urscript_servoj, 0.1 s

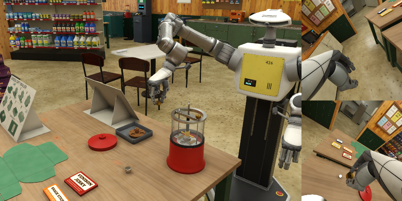R joints 114 62 -110 86 -95 60 -110, 717 -250 360, 1 0 -100, 94 -35 1, 10, tips 16 32 133, 16 68 135, 7 49 68, -11 46 60. L joints 82 76 -100 131 39 -64 100, 600 275 204, 0 0 -100, -99 -17 0, 30, tips 15 -27 134, 25 -73 135, 7 -74 135, -11 -44 71. Torso joints 680. Base. Camera 1569 411 794, -72 -59 -37, -64 77 0
servoj([1.9932, 1.0853, -1.9280, 1.5029, -1.6614, 1.0507, -1.9125]) # right
rq_move(231) # right
set_thumb([0.016, 0.032, 0.133]) # right
set_index([0.016, 0.068, 0.135]) # right
set_middle([0.007, 0.049, 0.068]) # right
set_ring([-0.011, 0.046, 0.060]) # right
servoj([1.4329, 1.3330, -1.7536, 2.2847, 0.6832, -1.1188, 1.7540]) # left
rq_move(181) # left
set_thumb([0.015, -0.027, 0.134]) # left
set_index([0.025, -0.073, 0.135]) # left
set_middle([0.007, -0.074, 0.135]) # left
set_ring([-0.011, -0.044, 0.071]) # left
set_torso([0.680])
set_base([0.000, 0.000, 0.0000])

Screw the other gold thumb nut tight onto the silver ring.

servoj([2.0831, 1.1238, -1.9619, 1.6827, -1.6814, 1.1406, -1.7270]) # right
rq_move(255) # right
set_thumb([0.016, 0.048, 0.129]) # right
set_index([0.019, 0.053, 0.130]) # right
set_middle([0.007, 0.048, 0.068]) # right
set_ring([-0.011, 0.046, 0.061]) # right
servoj([1.4315, 1.3320, -1.7540, 2.2835, 0.6810, -1.1185, 1.7549]) # left
rq_move(180) # left
set_index([0.026, -0.072, 0.135]) # left
set_base([0.000, 0.000, 0.0001])
